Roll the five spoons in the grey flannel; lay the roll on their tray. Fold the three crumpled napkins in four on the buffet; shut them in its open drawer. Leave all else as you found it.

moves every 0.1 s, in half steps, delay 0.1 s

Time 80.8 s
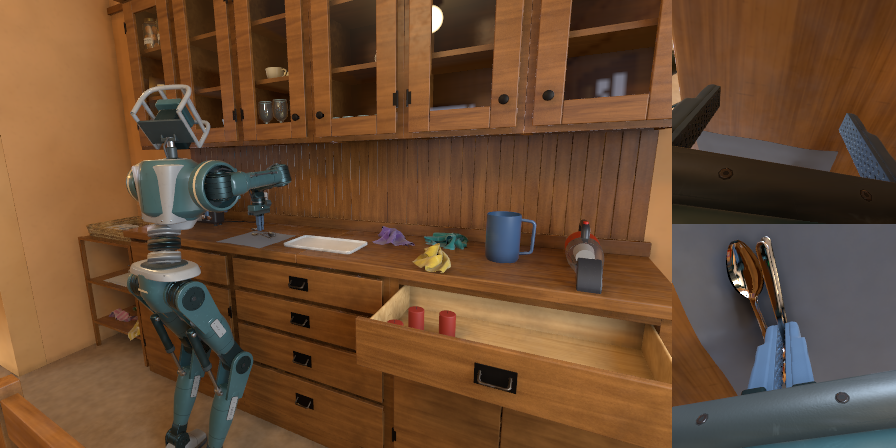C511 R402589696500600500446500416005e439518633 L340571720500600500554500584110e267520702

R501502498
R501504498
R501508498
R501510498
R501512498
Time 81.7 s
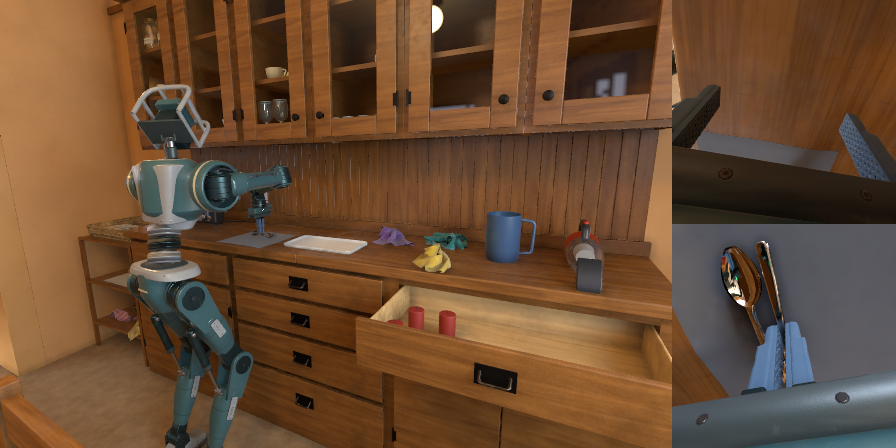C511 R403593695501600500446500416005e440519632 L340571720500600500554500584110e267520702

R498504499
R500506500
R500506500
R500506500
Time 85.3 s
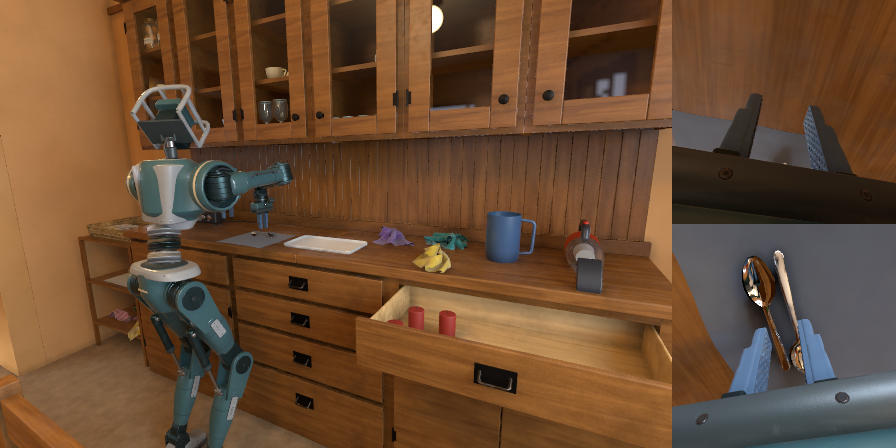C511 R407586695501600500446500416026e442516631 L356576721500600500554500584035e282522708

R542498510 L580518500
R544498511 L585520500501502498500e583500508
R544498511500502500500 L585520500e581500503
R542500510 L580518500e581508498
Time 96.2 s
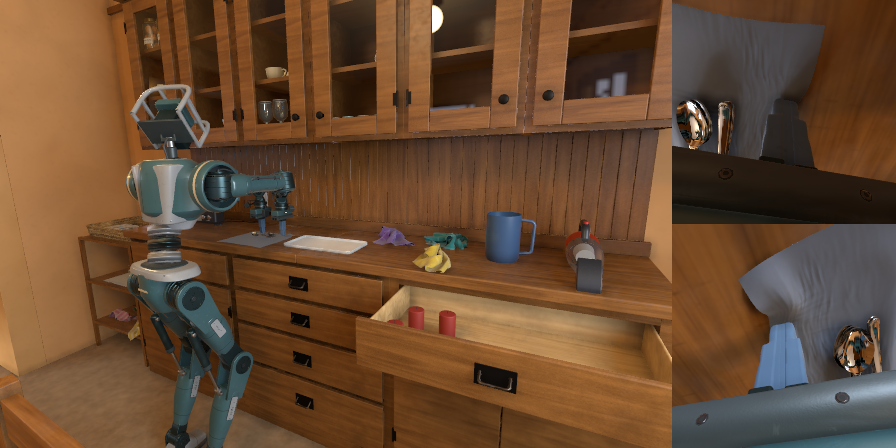C511 R429597701500600500443500418000e444525629 L399597719500600501559499581000e325532706

R497488496 L497488496
R497486496 L497486496
R497486496 L497486496
R499490497 L497490496
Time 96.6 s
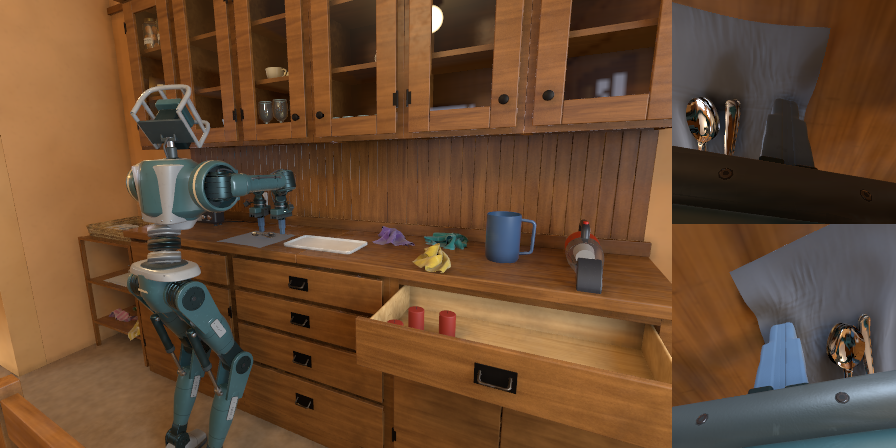C511 R428595700500600500443500418000e445523629 L398595719500600500559500581000e324531707

R499496497
L500500500
hold
R500500500500498500540 L500500500500502500540
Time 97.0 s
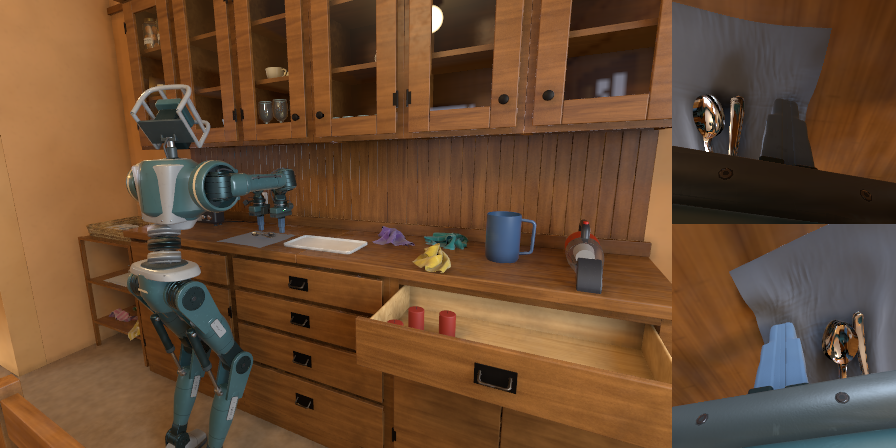C511 R428594700500600500443500418000e445522628 L397594718500600500559500581000e323531707

R502498501500494500540 L499498502500506500540
R504498500500488500540 L498498504500512500540
R506496501500478500540 L496496507500520500540
R508494502500470500540 L495494511500526500538
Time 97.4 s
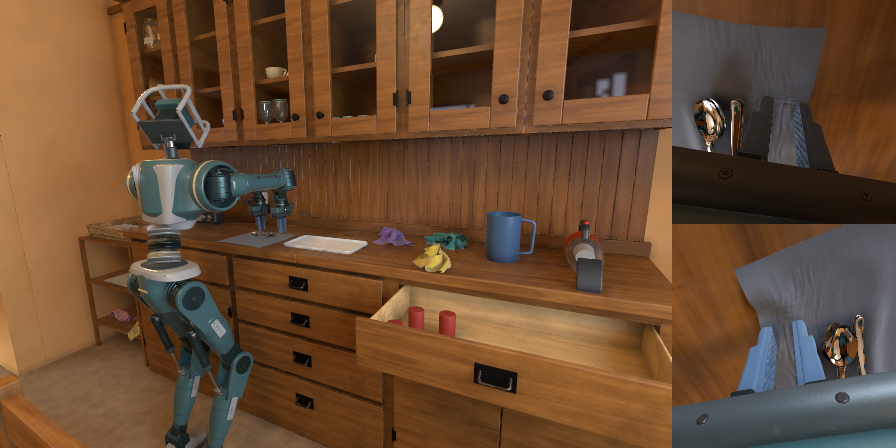C511 R429593700500600500449500414021e445522628 L397593719500600500564500576025e323530707

R510492503500466500532 L492494512500532500500
R511492501500464500500 L492494512500534500500
R511492501500464500500 L494492513500534500500
R511494501500464500500 L494492513500534500500
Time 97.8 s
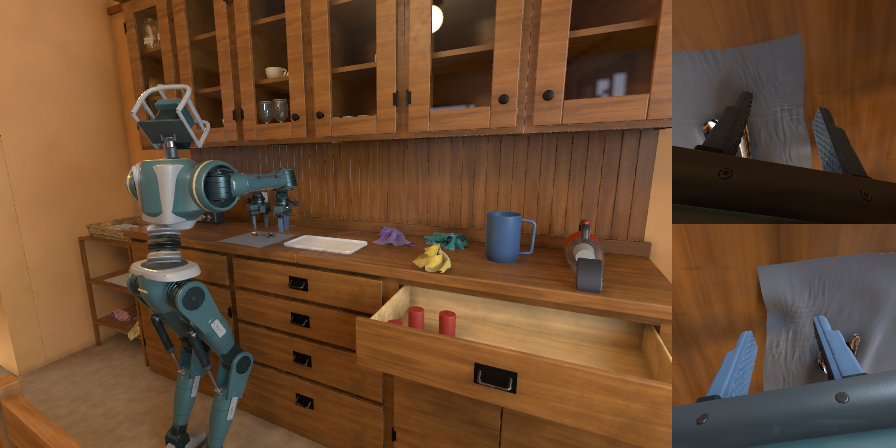C511 R431592700500600500473500404057e446522628 L396592721500600500581500559058e322530707

R511494501500464500500 L492494512500534500500
R511492501500464500500 L492494512500534500500
R510492503500464500500 L495492511500536500500
R510494503500464500500 L495494511502536501500
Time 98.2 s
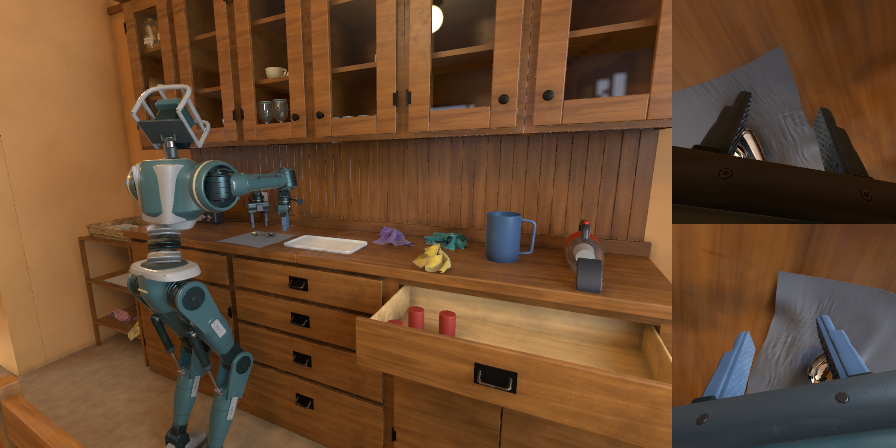C511 R433590700500600500500500400057e446522628 L394590724500600500593500536058e321529708

R506500501500464500500 L496498509502536501500e497492501
R504504500500462500500 L497502505500536500500e504490502
R504504500500462500500 L500504504500536500500
R504504500500464500500 L500504504500536500500
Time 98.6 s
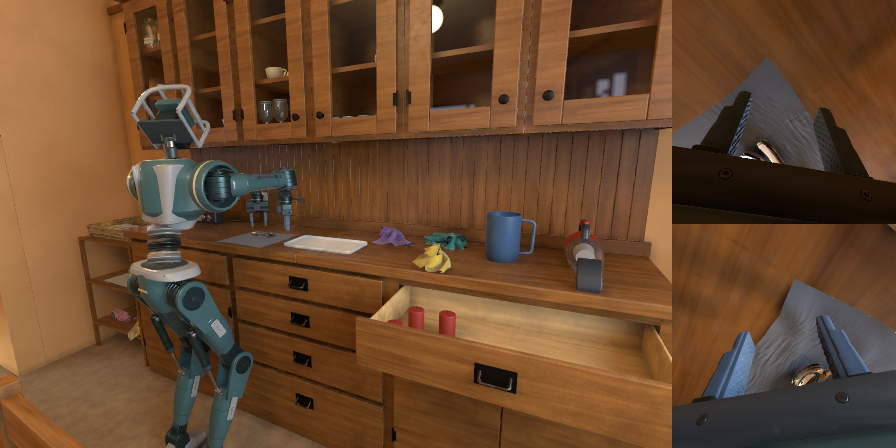C511 R434590700500600500527500404057e446522628 L393590725500600500600500509058e321528708

R504504500500464500500 L498504504500536500500
R504504500500464500500 L498504504500536500500
R504504502502464501500 L497506505500536500500
R504504502502464501500 L498504504500536500500
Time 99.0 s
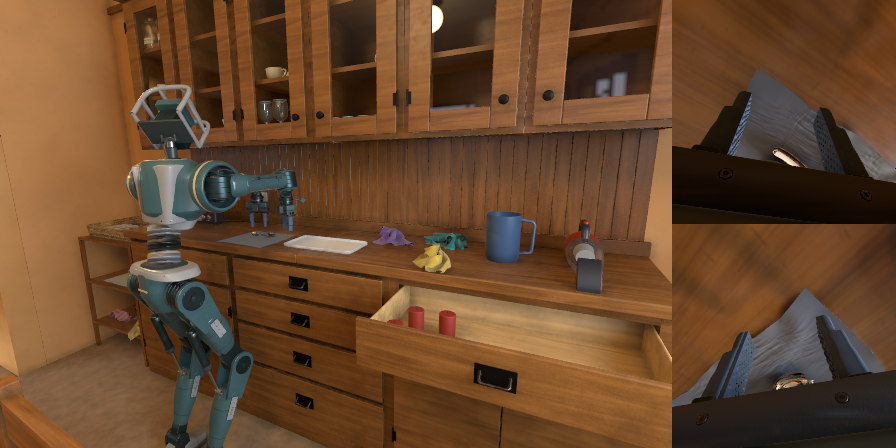C511 R435591700500600500552500415057e446523627 L393591726500600500598500482058e321528708

R504504500501464498500 L498504504500536500500
R506504501501464498500 L497504505500536500500
R504504500500466500500 L497504505500534500500
R504502500500470500500 L498502504500530500500
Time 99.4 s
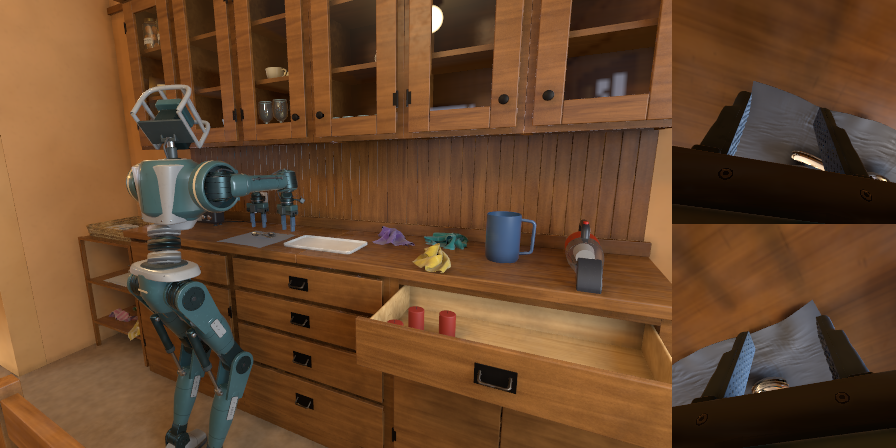C511 R436592701500600500574500432057e446523627 L393592727500600500590500456058e320529708

R502502501500478500500 L499502502500522500500
R502502501500488500500 L499502502500514500500
R500500500500494500500
R500500500
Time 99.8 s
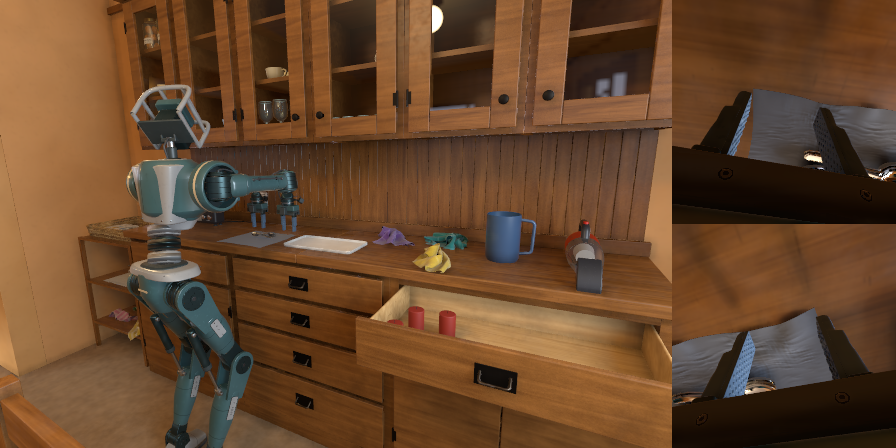C511 R437592701500600500582500443057e446524627 L392592728500600500582500443058e320529708

hold
hold
R498504499 L501502498
R498508499 L501506498
R497512501 L502512496
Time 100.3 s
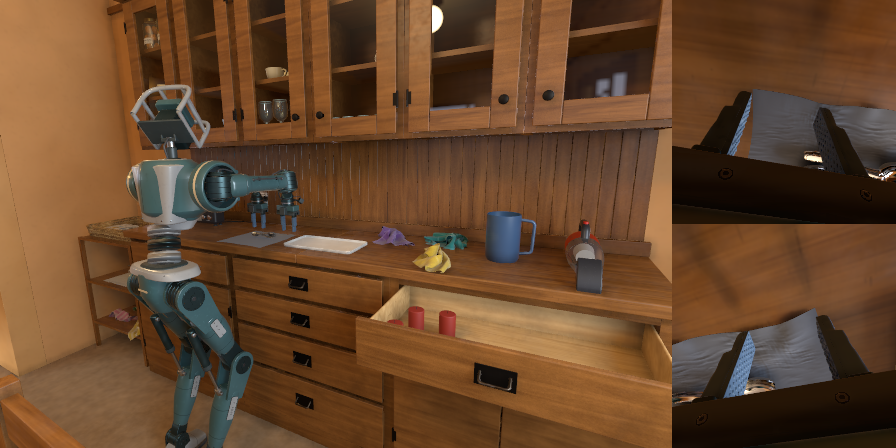C511 R437593701500600500583500444057e446524627 L392592728500600500582500443058e320529708

R497514501 L502514496
R497514501 L502514496
R498512499 L500512496
R498512499 L500510496
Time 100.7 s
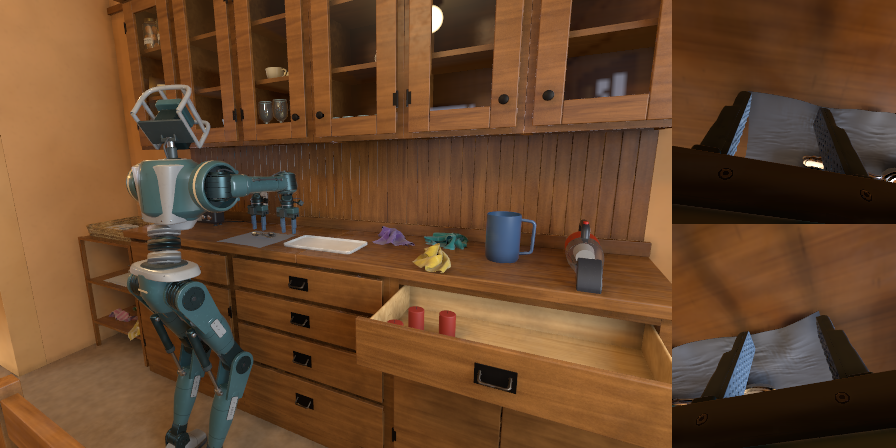C511 R436595701500600500583500444057e446525628 L393595727500600500582500443058e321531708

R497510501 L501508498
hold
L500502500
hold
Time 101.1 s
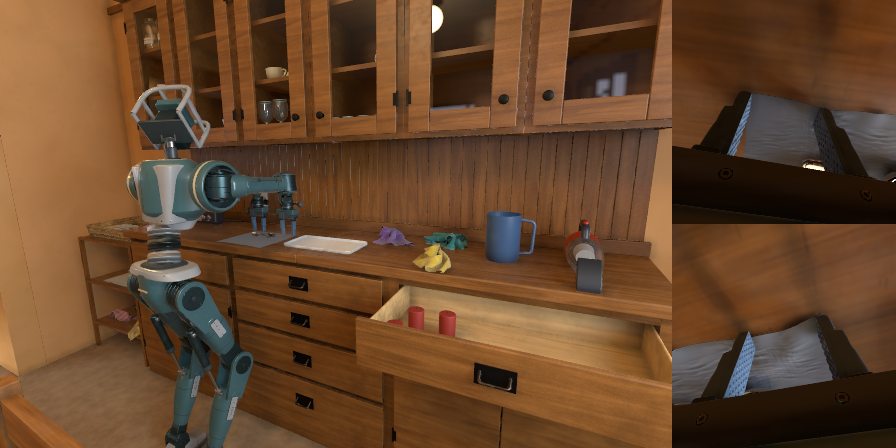C511 R436597701500600500583500444057e445526628 L393597726500600500582500443058e321532708

hold
R500502500 L500502500
R500504500 L500504500
R500506500 L500506500
R500506500 L500506500
R500508500 L500506500
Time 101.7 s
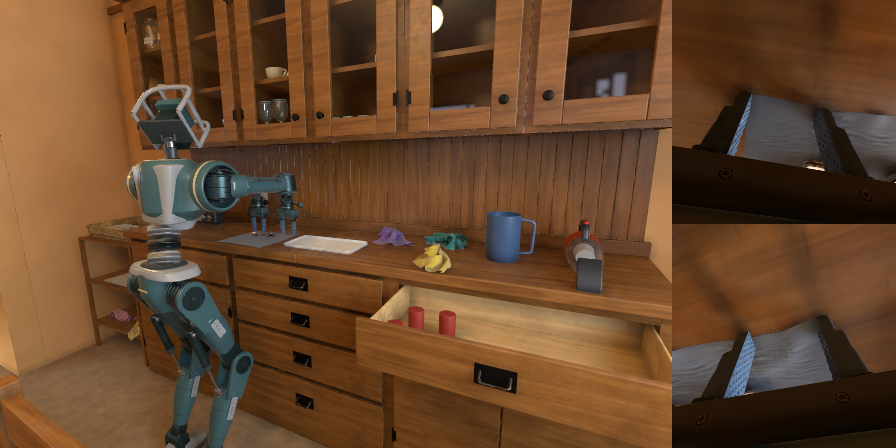C511 R436597701500600500583500444057e445527628 L393597726500600500582500443058e321532707

L500508500
L500508500500500500500
hold
R500508500499500502494 L501508498500500500494
R499508502 L504508497
R496508503500500500494 L505508498500500500494
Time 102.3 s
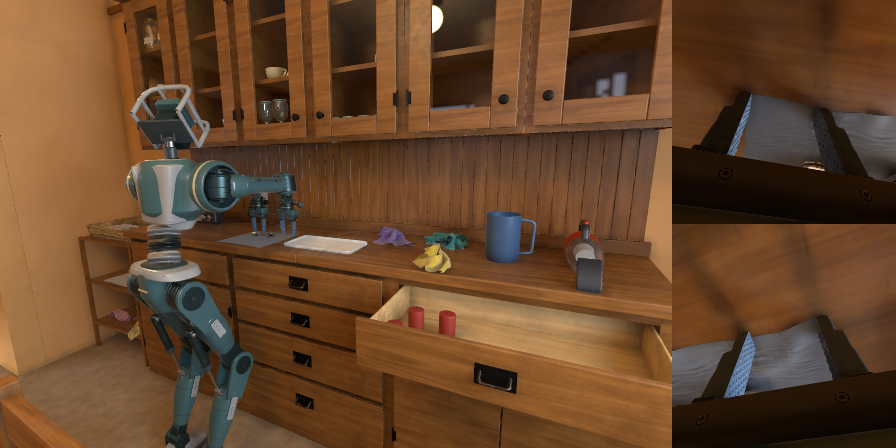C511 R436597701500600500583500444057e445527628 L393597726500600501583500444058e321532707

R494508504500500500494 L504506497500500500494
R494508504 L504506497
R496508503500500500494 L504508497497500501494
R495508502 L506508496
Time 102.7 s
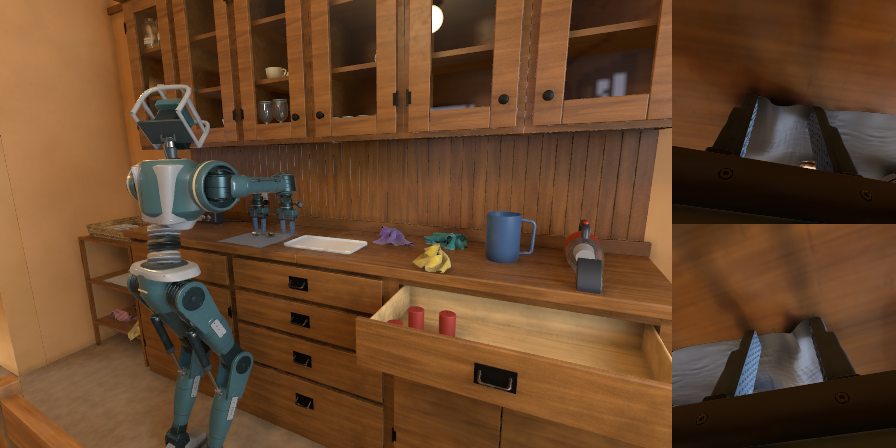C511 R435597701500600500583500444046e444527629 L394597726500600501582500443046e322532707

R496508503500500500494 L504506497500500500494
R494508504 L504506497
R496508503499500502494 L504508497500500500494
R495508502 L504508496
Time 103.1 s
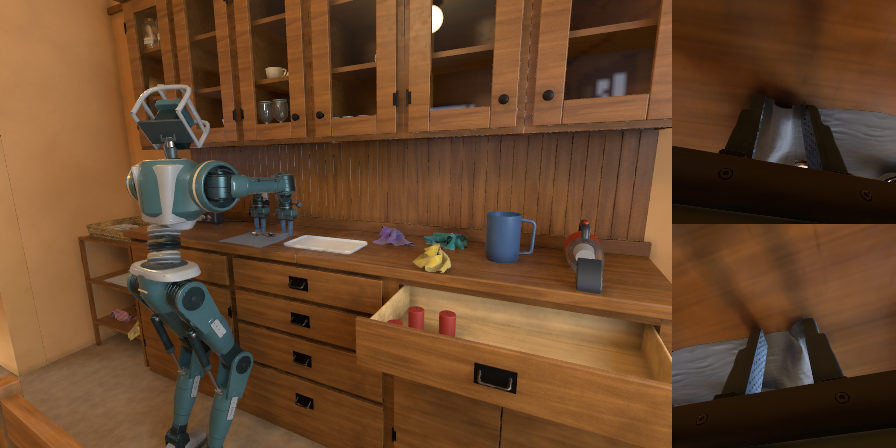C511 R434597702501600500583500444034e444527629 L395597725500600500583500444035e323532707

R496508503500500500494 L504508497500500500494
R494508504 L504508497
R496508504500500500494 L504508497499500502494
R496508504 L506508496
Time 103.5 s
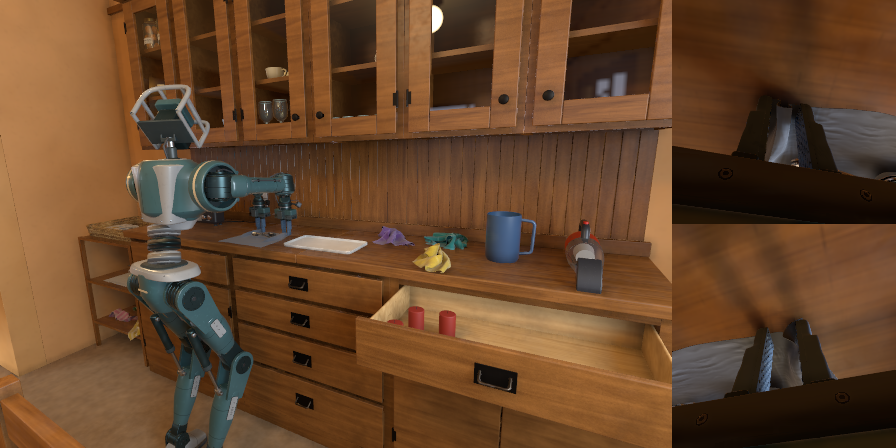C511 R433597703500600500583500444023e443527630 L396597724500600501583500444023e323532707

R496508503499500502494 L505508498500500500494
R495508502 L504508497
R495508502498500499496 L504506497500500500496
R495508502 L504508497
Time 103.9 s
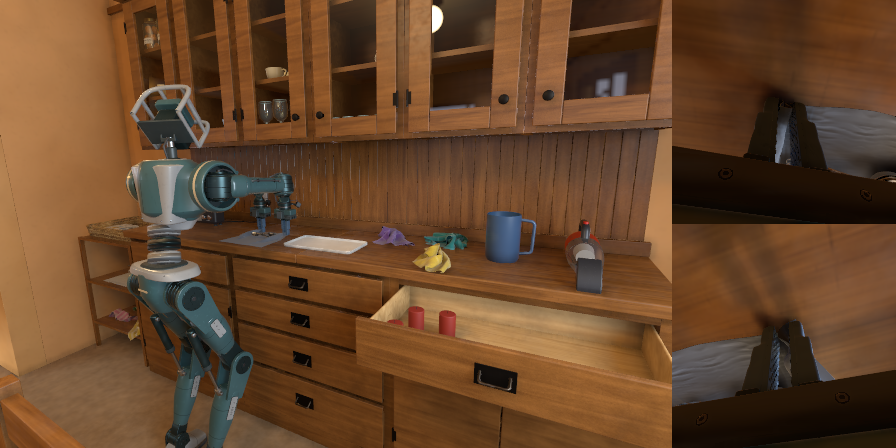C511 R432597703500600500583500444011e442527630 L397597724500600501582500443012e324532706

R496508503500500500497
hold
L500508500497500501497
L500508500497500501504
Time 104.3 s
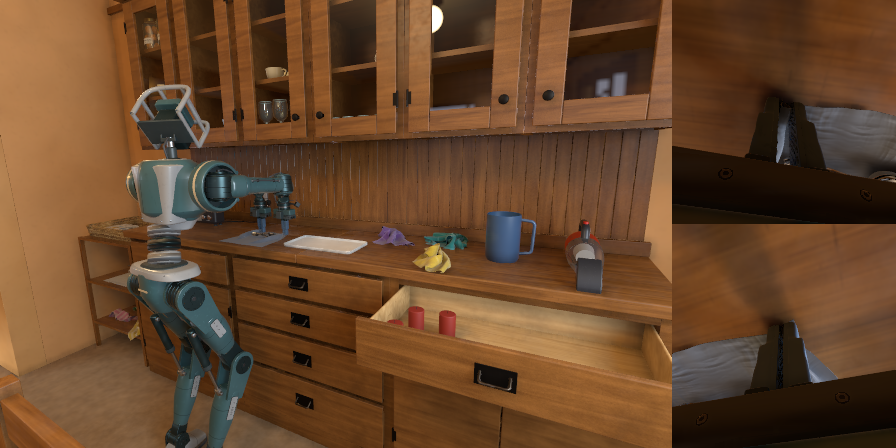C511 R432597704500600500583500444002e441527631 L397597723500600501582500443011e325533706

L500508500500500500500
R500508500500500500504
hold
hold
